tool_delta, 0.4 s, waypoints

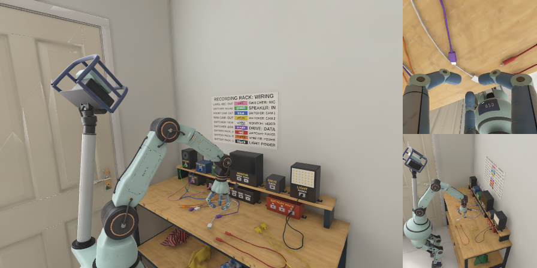R 64 540 981, -12 99 -1, -24 -4 -97, 33, tips 0 -25 132, 21 13 132, -21 12 132. Base. Camera 628, -1 15 99, 100 5 0

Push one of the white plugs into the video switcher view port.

R462542537497497465499t500500500i500500500m499500500 B500500500
